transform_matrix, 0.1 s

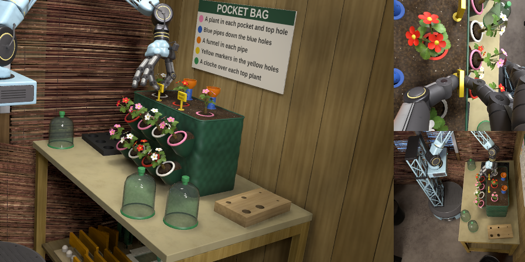R 626 -219 343, -18 -31 -93, -98 13 15, 2, tips 0 -12 174, 30 94 177, 0 13 178, -30 95 176. Camera -540 -1615 682, 68 68 -27, 72 -68 11
matrix: -0.074 -0.981 -0.180 0.626 -0.941 0.128 -0.314 -0.219 0.331 0.146 -0.932 0.343; gripper: 0.002; thumb: 0.000 -0.012 0.174; index: 0.030 0.094 0.177; middle: 0.000 0.013 0.178; ring: -0.030 0.095 0.176

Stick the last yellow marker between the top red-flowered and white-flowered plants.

matrix: -0.072 -0.981 -0.182 0.626 -0.941 0.127 -0.312 -0.220 0.329 0.148 -0.932 0.343; gripper: 0.001; thumb: 0.000 -0.013 0.175; middle: 0.000 0.011 0.178
